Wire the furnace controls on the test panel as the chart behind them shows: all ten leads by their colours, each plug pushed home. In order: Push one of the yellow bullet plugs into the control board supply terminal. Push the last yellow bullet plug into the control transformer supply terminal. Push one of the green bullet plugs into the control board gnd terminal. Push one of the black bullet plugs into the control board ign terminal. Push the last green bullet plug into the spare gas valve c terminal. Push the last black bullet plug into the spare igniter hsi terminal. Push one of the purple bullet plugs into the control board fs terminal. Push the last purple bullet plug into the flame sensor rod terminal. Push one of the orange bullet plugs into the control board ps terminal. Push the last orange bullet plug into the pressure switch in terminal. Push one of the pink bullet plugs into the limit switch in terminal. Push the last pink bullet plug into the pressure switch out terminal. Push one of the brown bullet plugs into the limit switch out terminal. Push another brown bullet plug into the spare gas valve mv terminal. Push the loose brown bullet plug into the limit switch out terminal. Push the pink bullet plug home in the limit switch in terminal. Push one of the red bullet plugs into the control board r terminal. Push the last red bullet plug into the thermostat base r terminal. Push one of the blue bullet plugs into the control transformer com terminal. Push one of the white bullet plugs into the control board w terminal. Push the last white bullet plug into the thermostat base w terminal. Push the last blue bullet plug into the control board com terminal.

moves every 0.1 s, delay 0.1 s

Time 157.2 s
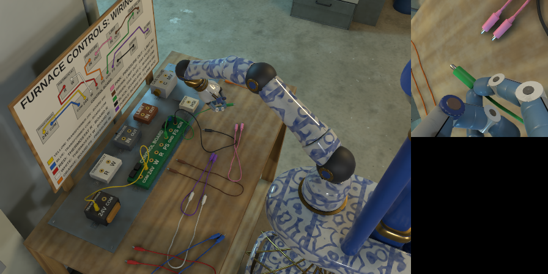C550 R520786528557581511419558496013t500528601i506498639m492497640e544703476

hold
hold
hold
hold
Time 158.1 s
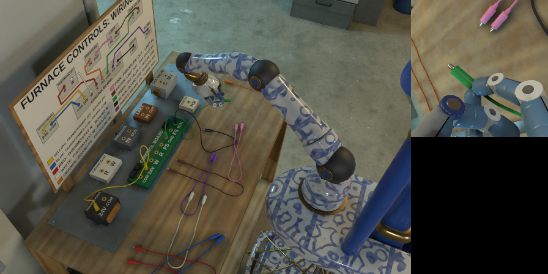C550 R516780530549586511413549498013t500528602i506497639m492496640e546701476

R474471516507512527500
R465471521508516528500
R455475525509518526500
R449480528509520525500
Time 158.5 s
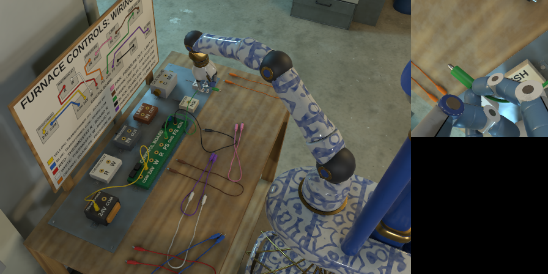C550 R503768538516598515403513520013t500528602i506497639m492496640e553692476

R445488530508521525500
R445495530507520526500
R447501529508518528500
R450505527509515529500
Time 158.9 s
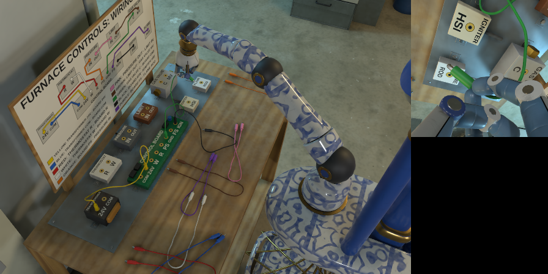C550 R479764550487596525415476547013t500528602i506497639m492496640e549701480

R459507522512509528500
R468508517514504527500e514482500
R477507513515501525500
R480509512514499522500
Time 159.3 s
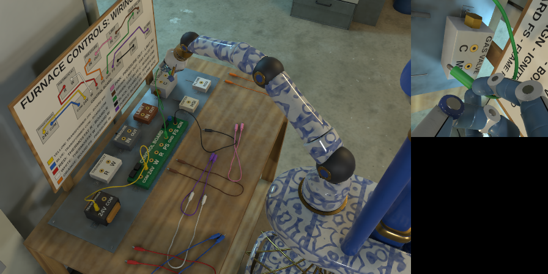C550 R462766559456579543438439549013t500528602i506497639m492496640e549702481

R480514511511498517500
R480518511508498511500
R485518508505499506500
R491515505
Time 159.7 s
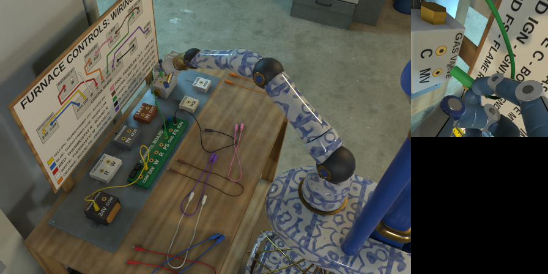C550 R453771565440562551452421538013t500528602i506497639m492496640e550704483

R496509502
hold
hold
hold
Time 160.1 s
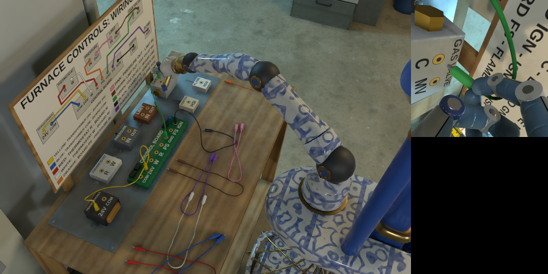C550 R452774565440560552453420537013t500528602i506497639m492496640e548708483

hold
R500506504
R501512506
R501511506
R500507502
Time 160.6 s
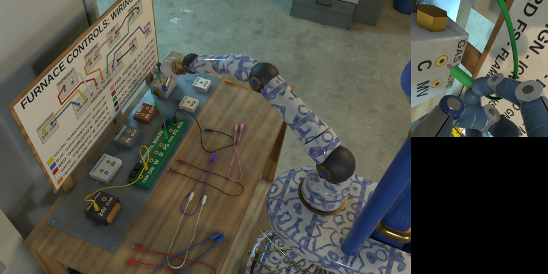C550 R452777567440560552453420537013t500528602i506497639m492496640e547710485

R500505501
R500505501
R500505500
R501505499
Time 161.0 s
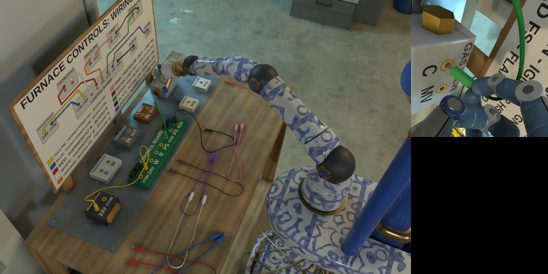C550 R452779568440560552453420537013t500528602i506497639m492496640e547713485

R502504498
R504504497
R505504496
R506504495
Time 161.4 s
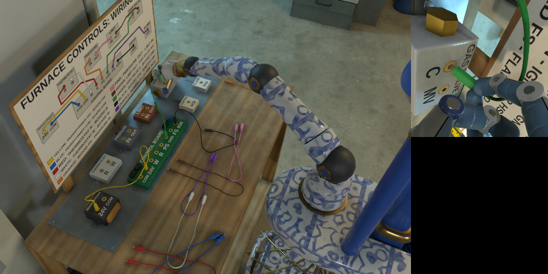C550 R453780567439560552453420537012t500528602i506499640m492498640e547712485

R505508496
R505513496
R504514496
R503513495t500500499m518494488
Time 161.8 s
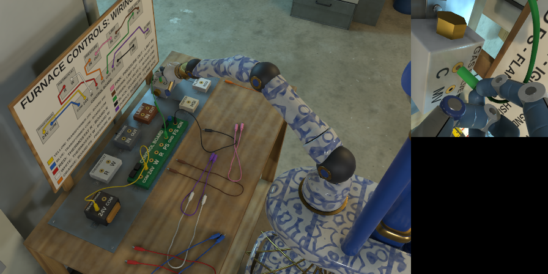C550 R454781566439559553453419537013t500528602i506502640m492501641e548709485

R501511498i483490486
R499507500499500499500m518492487
R498503501
R498500502t500500501
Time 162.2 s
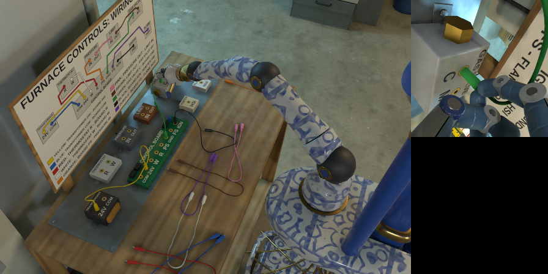C550 R455782565439559553454419536013t500528601i506503641m492502641e548709484

R498497501i483492487m518494488
R499495501
R499495500
hold
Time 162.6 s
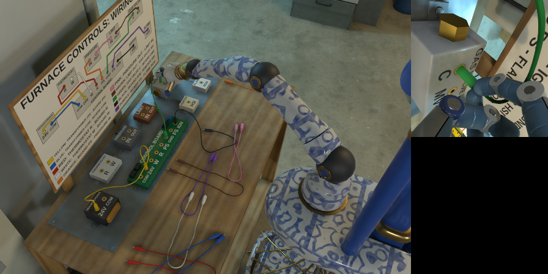C550 R454782566439560552453420537013t500528602i506499640m493498640e548710485

hold
hold
Rt500500499i514508504m486508504
hold
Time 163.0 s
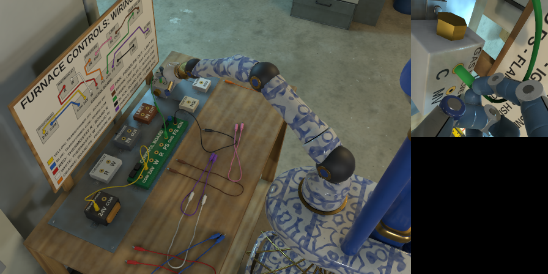C550 R454781566439560552453420537013t500528602i507497639m493496640e548710485

Rt500500501
Rt500500501i509507504m490507504
Ri499504503m501504503
Ri496503503m505503503
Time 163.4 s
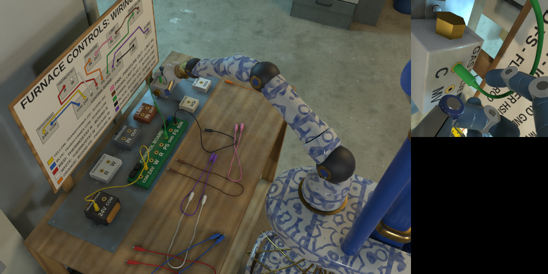C550 R454781566439560552453420537031t500528602i520506644m479505644e548709484

Ri494501502m507501501
Rm506500500
hold
Rm502500500
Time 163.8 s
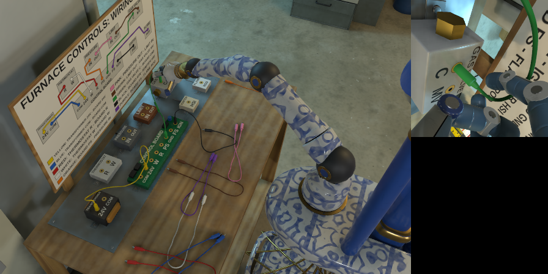C550 R454781566439560552453420537025t500528602i515508646m485507646e548709484

hold
hold
R506494495
R513488489
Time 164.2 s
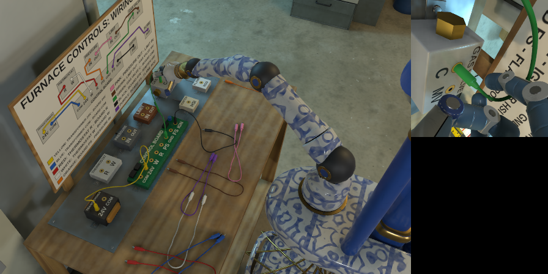C550 R454781566439560552453420537024t500528603i514507646m486507646e548709484

R522481482501499499500
R528477478504495496500
R531478475511485489500
R531481474518476482500
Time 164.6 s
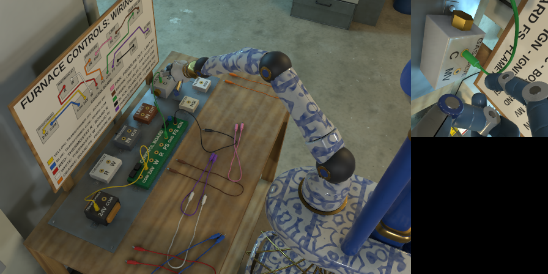C550 R464772557439560552448420530024t500528602i514507646m487507646e554695480

R529487475522471479500
R528493477524469479500
R527497479525468480500
R527498479525468480500
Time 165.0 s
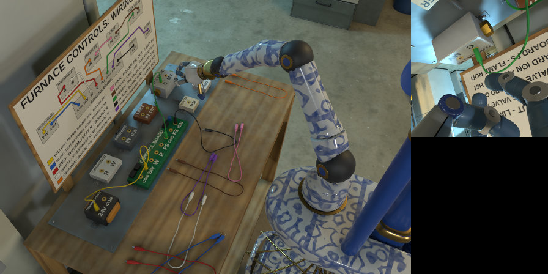C550 R477767547436561546425438477024t500528602i514508646m487507646e566682476

R527500478525468481500
R527501478525468482500
R528503479526468482500
R528503479527468483500
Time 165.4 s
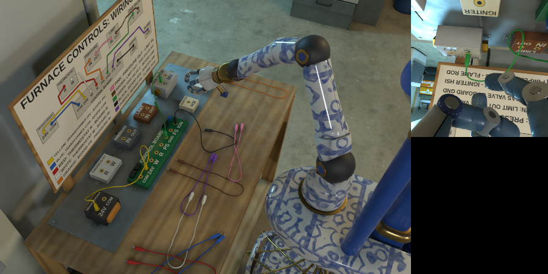C550 R488767538433562540436477427024t500528602i514508646m487507646e576676473

R527504478527468484500
R527505478527467485500
R527507479527467485500
R527508480528468486500
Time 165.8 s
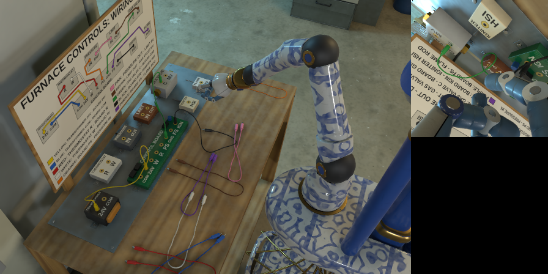C550 R500768528430563533477523406024t500528602i514508646m487507646e579670465

R525511480528468487500
R524515480528467488500
R522519482528467489500
R519522483528468489500
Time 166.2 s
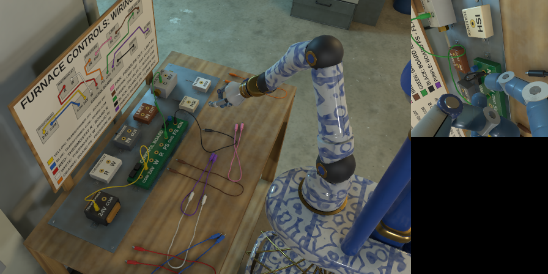C550 R511774520427564526527561425024t500528602i514508646m487507646e580668462

R516525485527470491500
R513526487524473492500
R509529490519479494500
R507530491514484496500
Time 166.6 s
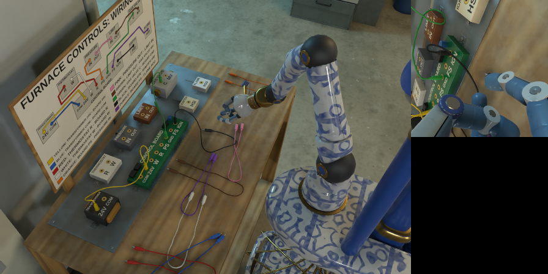C550 R517784514426564520558576470024t500528602i514508646m487507646e578671467

R504525494508491498500
R502518496
R501510498501499500500
hold
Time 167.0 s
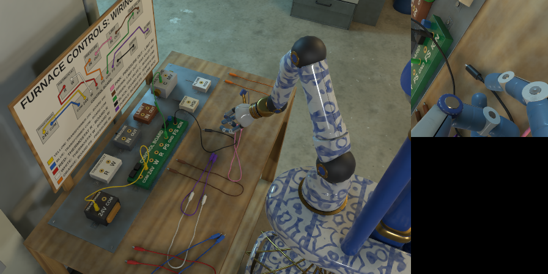C550 R518794511425564518562577484024t500528602i514508646m487507646e573677474

hold
hold
R493503499500498500500
R485506498500496500500
R481511498500494500500
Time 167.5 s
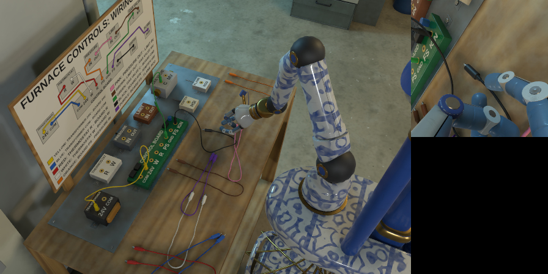C550 R517795511425564517562577486024t500528602i514508646m487507646e573678475

R482514498500493500500
R488515498500495500500
R494512499
R498506500
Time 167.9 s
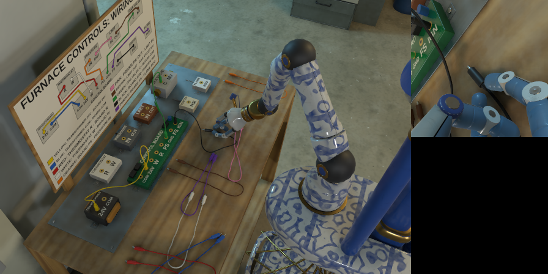C550 R510801510424564510564577491024t500528603i514508646m487507646e568684479

Ri500503501m500502501
Ri500506502m499506502
Ri501509503m499508503
Ri489500499m510500499
Ri480493488m520493488
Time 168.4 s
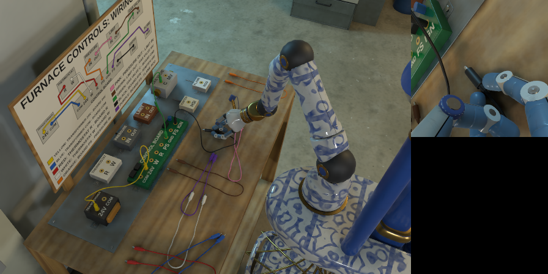C550 R510802510424564511563577491022t500528603i513505646m487505646e567685479

Rt500500498
R500501500t500500499i486497491m514496491
Ri488501494m512500494
hold
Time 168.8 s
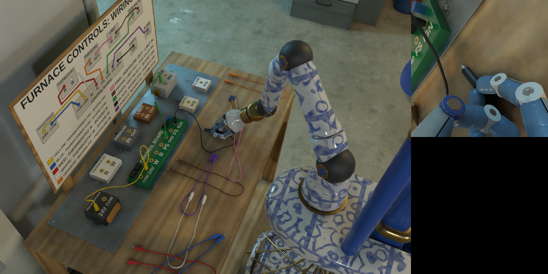C550 R510802510424564510564577491013t500528601i507501643m492501643e567685479

Rt500500501m511501494
hold
hold
hold
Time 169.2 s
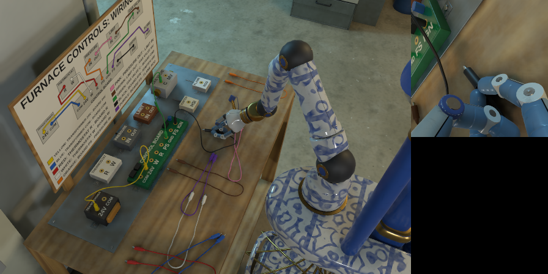C550 R510802510424564510563577491014t500528602i507503644m492503644e567685479

hold
R500492500
R499484501500500499500
R496475505501501497500
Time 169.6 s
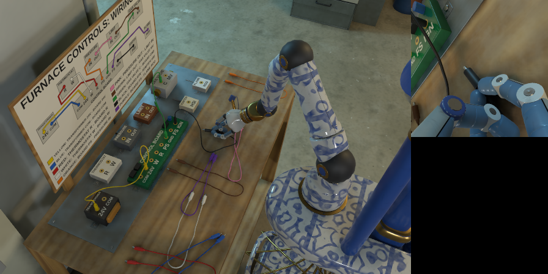C550 R510801510424564510563577491014t500528602i507503644m492503643e568684479

R493470509502503496500
R490470512502503495500
R488475513501502496500
R492485510501502497500
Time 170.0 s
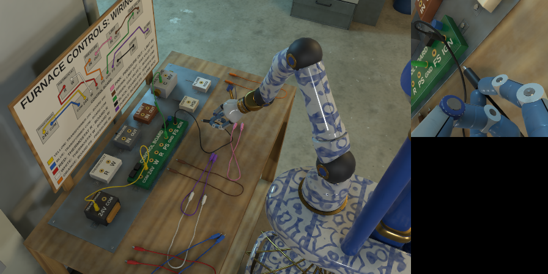C550 R507790513428568514567573491014t500529602i507503644m492503643e571676470

hold
hold
hold
Rt500500499i490495493m510496495
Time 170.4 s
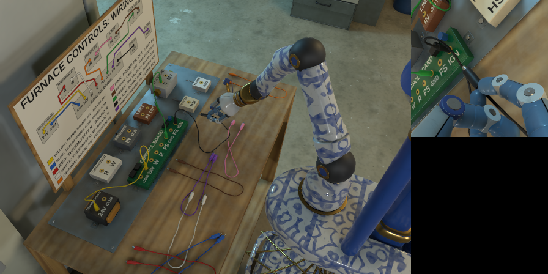C550 R505786516430570516569572490014t500528602i507503644m492503643e571674468

Ri484492488m517492488
hold
Ri485495490m516495489
Ri485499491m515498490
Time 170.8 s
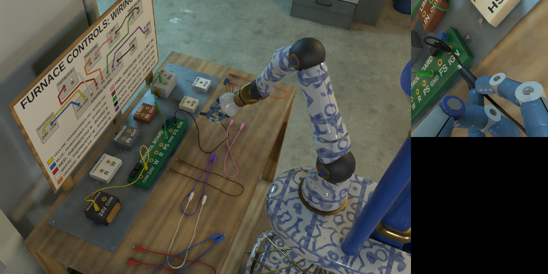C550 R505786516430570516569572490013t500528601i507499642m492499642e571674468

Rt500500501m515499491
hold
hold
hold
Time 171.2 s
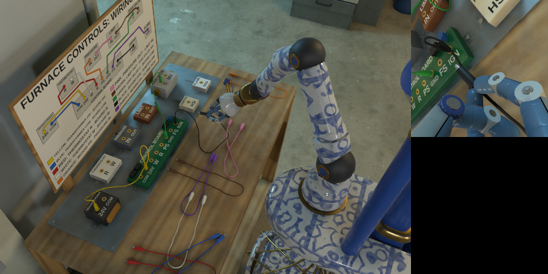C550 R505786516430570516569572490013t500529602i507498642m492498641e571674468

hold
R498491502494506502500
R496483505488514504500
R495481505483522505500
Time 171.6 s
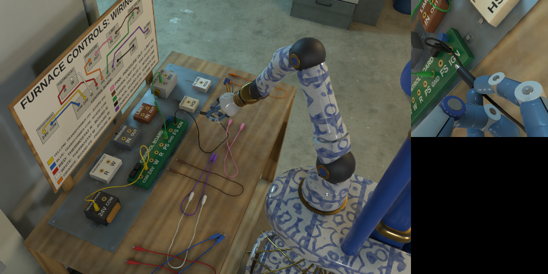C550 R505785516430569516568572485013t500528602i507498642m492498641e572674467

R495484505478527506500
R495486506475531508500
R495486507473533510500
R494486508473534511500e508496497
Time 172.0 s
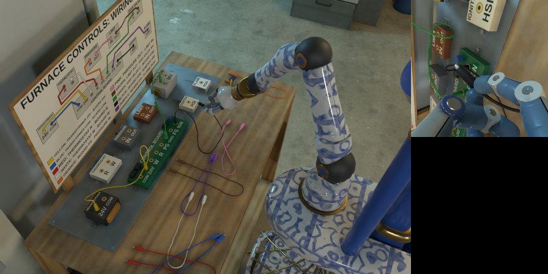C550 R503778519430569521547566441013t500529602i507498642m492498641e574671464

R493487509473534511500
R492488510473534512500
R491490510473534513500
R491492511473534514500
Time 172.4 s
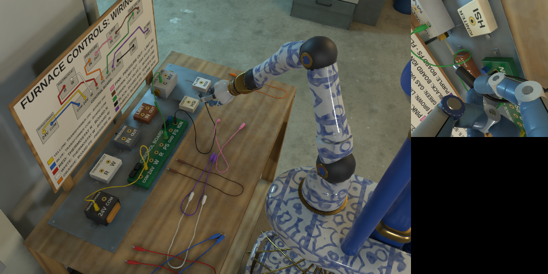C550 R500772523432567528499537407013t500528602i507498641m492498641e577669463

R491493512474533515500
R490495512474533515500
R490497512474533516500
R490499513474533517500
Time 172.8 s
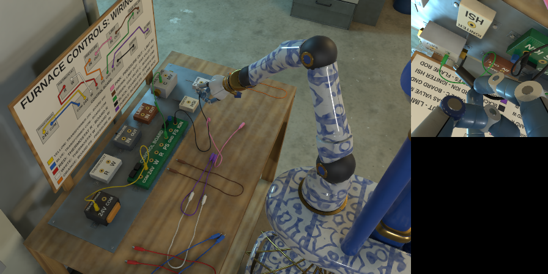C550 R496769528433565535449494414013t500529602i507498641m492498641e577670465

R490501513474532517500
R489502513475532518500
R490504513475532519500
R490505511476531520500
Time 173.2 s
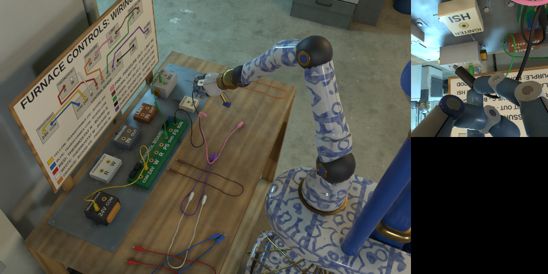C550 R491770534435564542424451457013t500529602i507498641m492499641e575673468

R491507511476531520500
R491508510478529519500
R492511509480526518500
R492514508484521515500
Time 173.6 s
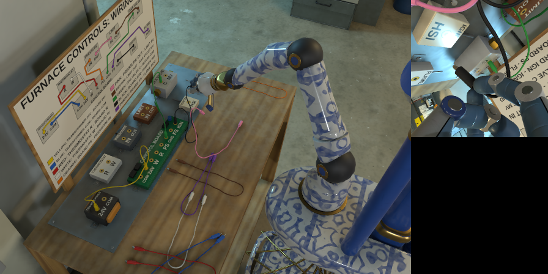C550 R487772538437562548436424514013t500528602i507498641m492499641e570677470

R493517508488515512500
R494517507494508507500
R496515505498503502500
R497509501
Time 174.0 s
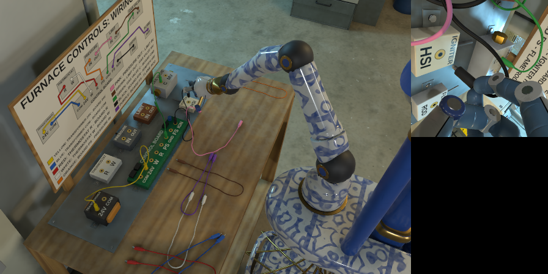C550 R484779542438560551457420542013t500529602i507498641m492499641e565682475

R499503500
hold
hold
R500500501
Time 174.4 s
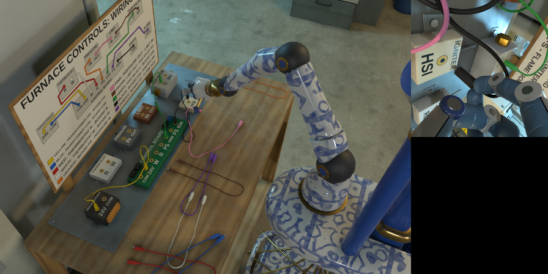C550 R483782542439560551457420542013t500528602i507498641m492499641e564684476

R500503502501500499500
R501507502
R500508502502500499500
R500507503502500499500
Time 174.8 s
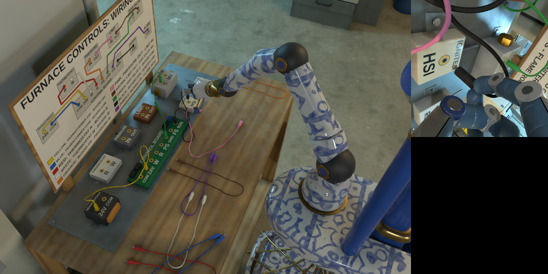C550 R483783543439560552456420541013t500529602i507498641m492499641e563685476

hold
hold
R501500500
hold
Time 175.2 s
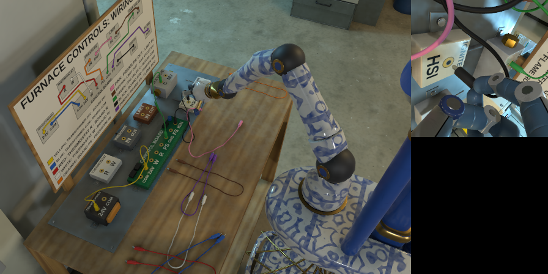C550 R483785544440560553455420540013t500529602i507498641m492499641e561686476

hold
hold
hold
R499501500500500499500
R499503501
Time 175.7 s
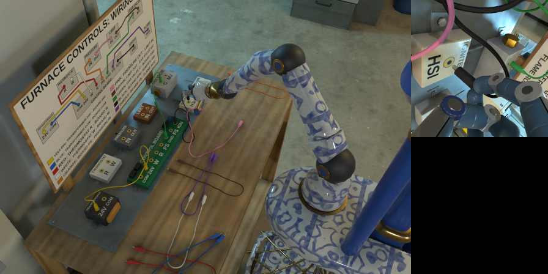C550 R484785544440560553455420540013t500529602i507498641m492499641e561686476

R500505501
R500505502
R500505501
R500505500
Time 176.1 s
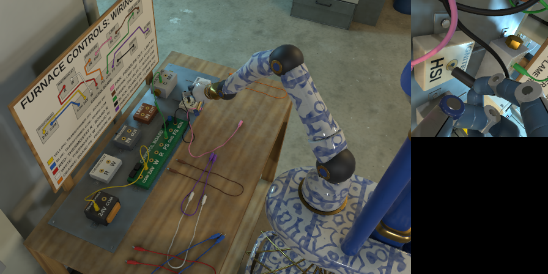C550 R483787545440560553455420540012t500529602i506499641m494499641e560687477

R501505499500500500500
R502505498i486497491m514496491
R504506496t500500499i486496491
R504507496m514494491
